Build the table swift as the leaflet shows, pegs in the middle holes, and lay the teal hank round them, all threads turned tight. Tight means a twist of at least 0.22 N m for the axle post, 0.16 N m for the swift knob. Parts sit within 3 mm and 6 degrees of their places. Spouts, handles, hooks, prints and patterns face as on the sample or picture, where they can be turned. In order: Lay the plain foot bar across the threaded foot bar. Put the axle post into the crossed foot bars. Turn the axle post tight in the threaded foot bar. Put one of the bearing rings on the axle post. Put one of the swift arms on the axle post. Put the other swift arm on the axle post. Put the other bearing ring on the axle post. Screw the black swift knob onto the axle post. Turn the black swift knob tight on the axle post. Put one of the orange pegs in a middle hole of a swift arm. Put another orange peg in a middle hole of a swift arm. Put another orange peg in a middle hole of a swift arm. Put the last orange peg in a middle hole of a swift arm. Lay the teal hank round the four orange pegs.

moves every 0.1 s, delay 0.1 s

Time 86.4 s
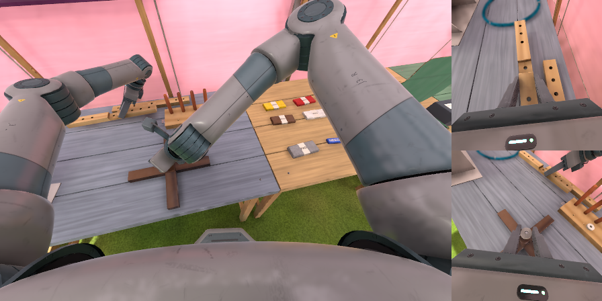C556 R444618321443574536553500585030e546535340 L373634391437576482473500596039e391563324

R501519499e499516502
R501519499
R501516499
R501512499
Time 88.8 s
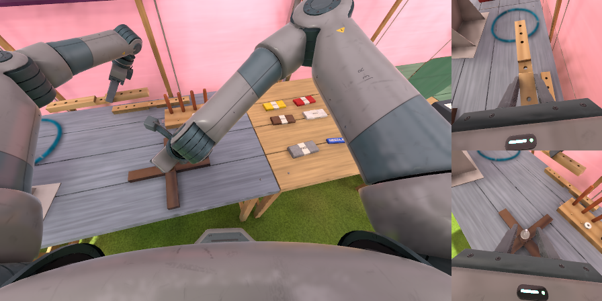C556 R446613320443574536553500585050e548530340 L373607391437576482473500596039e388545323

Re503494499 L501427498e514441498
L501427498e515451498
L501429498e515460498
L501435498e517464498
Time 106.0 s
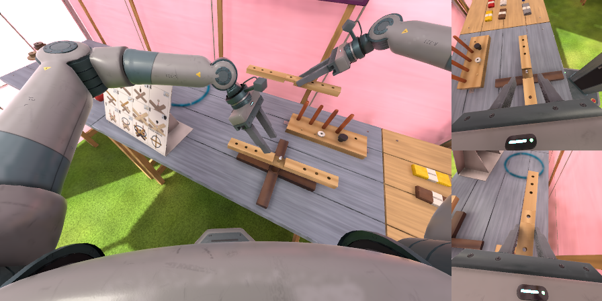C556 R579598403441576529546502589040e644538302 L539606325559575472457500410059e415548334

hold
hold
R498497498 L499499498
R497497498
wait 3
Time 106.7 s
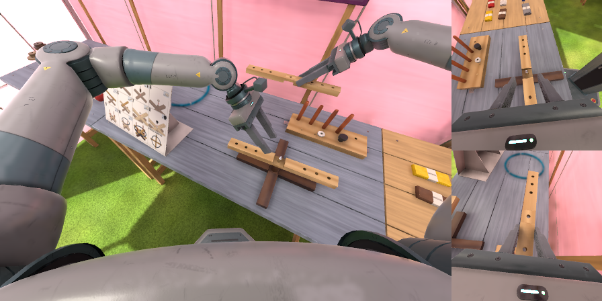C556 R579598403441576529546502589040e644538302 L539606325559575472457500410059e415548334

R499498499
B496499492
B489496477
L500498497 B480493460
B473491446
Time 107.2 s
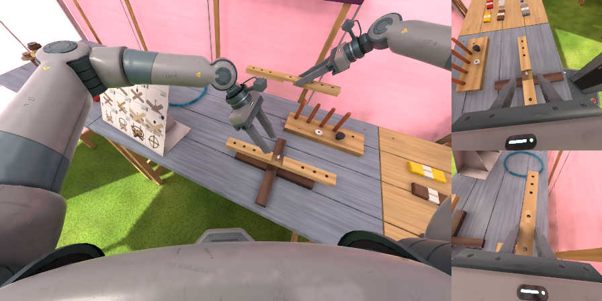C557 R579598402442576528546502589040e647538296 L540606324560575471457499410059e419547333

B469489436
B467489433
B468490436
B472491443
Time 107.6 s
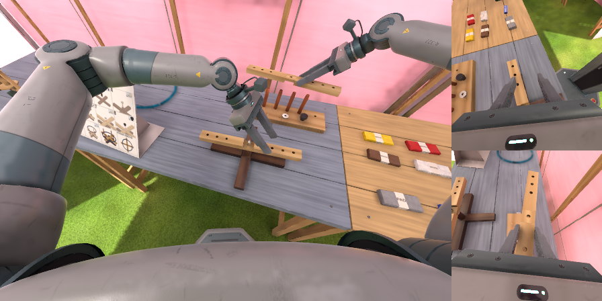C556 R579598403441575529546502589040e646538297 L539606325559576472457500410059e417548335

B479493455
B486495470
hold
hold
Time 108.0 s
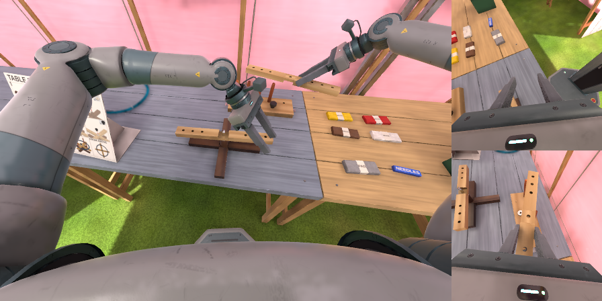C556 R578597403441575529546502589040e643538303 L538606325559576472457500410059e414548335

hold
hold
hold
hold
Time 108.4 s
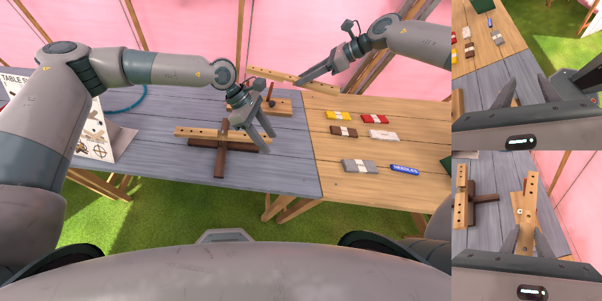C556 R579598403441576528546502589040e644538301 L539606325559575471457500410059e415548334

hold
hold
L498499500
L496496505500496500500
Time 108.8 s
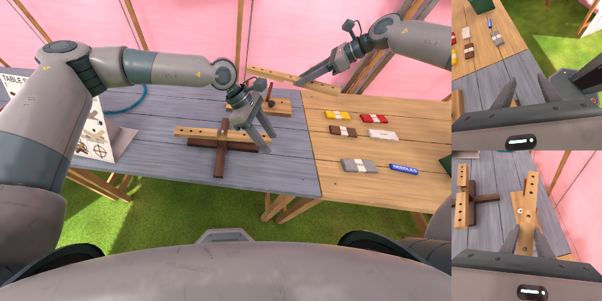C556 R579598403441576529546502589040e644538302 L539606325559575472457500410059e415548334

L494492512500492500500
R500497498 L489487523500486500500
R498498497 L485483531501481500500
R491498493500504500500 L481480538501477501500
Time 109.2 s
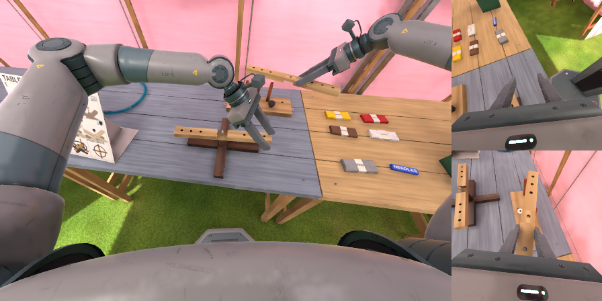C556 R579598403441576529546502589040e644538302 L537603330562575477466499406059e410544333

R482499487500508500500 L480479541501476501500
R469500478501513500500 L480478542500475501500
R459501470501516500500 L480478541500475500500e485472491
R454501467501518501500e502473491 L481480539500476500500e487472491
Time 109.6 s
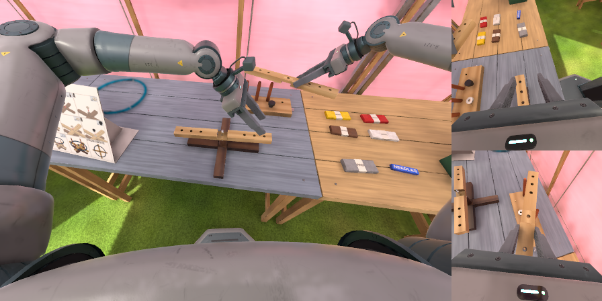C556 R575598400444576533552501585040e646536299 L532598341564576493489500401059e405537331

R454500467500517501500 L481482535500479500500
R456500468500517501500 L482483533500480500500
R458501469499516501500e490484508 L483484532501481501500
R458501470500516501500e491501512 L484484531501482501500
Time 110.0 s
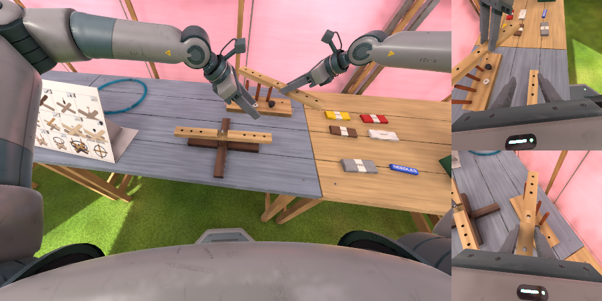C556 R559599389454576546570500571040e645525297 L526592355564576510517499401059e400527327

R457502468500517501500e491517517 L485483530501482501500
R453502466500519501500 L484484529500482501500
R449501463501521501500 L485485527500483500500
R446500462501522502500 L486488522500486500500
